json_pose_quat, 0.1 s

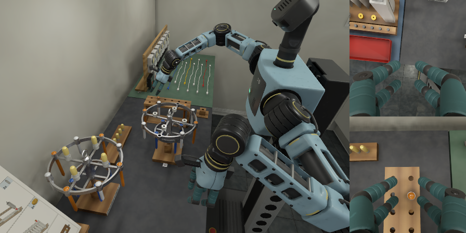R 590 -281 209, 42 1 -91, 0 -100 -1, 33, tips 19 -24 131, 19 24 131, -19 24 131, -19 -24 131. L 300 439 352, 20 1 -98, 10 -100 1, 23, tips 18 19 131, 19 -19 131, -19 -19 131, -19 20 131. Base. Camera 328 766 854, 10 -78 -61, -99 -17 4
{"right": {"position": [0.590, -0.281, 0.209], "rotation": [0.004, -0.976, 0.000, -0.216], "gripper": 0.033, "thumb": [0.019, -0.024, 0.131], "index": [0.019, 0.024, 0.131], "middle": [-0.019, 0.024, 0.131], "ring": [-0.019, -0.024, 0.131]}, "left": {"position": [0.300, 0.439, 0.352], "rotation": [0.000, -0.994, -0.049, -0.100], "gripper": 0.023, "thumb": [0.018, 0.019, 0.131], "index": [0.019, -0.019, 0.131], "middle": [-0.019, -0.019, 0.131], "ring": [-0.019, 0.020, 0.131]}, "base": [0.000, 0.000, 0.000]}

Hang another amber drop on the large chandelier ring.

{"right": {"position": [0.589, -0.288, 0.205], "rotation": [0.003, -0.976, 0.001, -0.217], "index": [0.019, 0.025, 0.131], "middle": [-0.019, 0.023, 0.131]}, "left": {"position": [0.300, 0.439, 0.351], "thumb": [0.018, 0.020, 0.131], "middle": [-0.019, -0.020, 0.130]}}
